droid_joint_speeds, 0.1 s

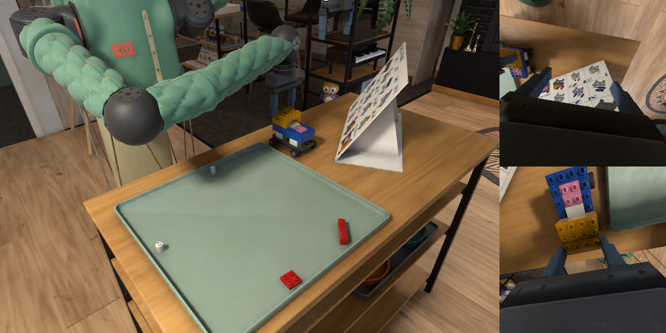R joints 81 -4 -86 104 -99 97 102, 501 323 119, 0 0 -100, 8 -100 0, 63. L joints 31 123 -31 128 115 -76 17, 438 600 300, 0 0 -100, 0 100 0, 110. Torso joints 613. Base. Camera 1260 -322 558, -69 46 -55, 57 82 -3

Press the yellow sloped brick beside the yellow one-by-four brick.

[-0.01, -0.02, -0.01, -0.02, -0.01, -0.01, 0.00, 0.52, 0.00, 0.00, 0.00, 0.00, 0.00, 0.00, 0.00, 0.00, -0.001, 0.000, 0.000, 0.00]
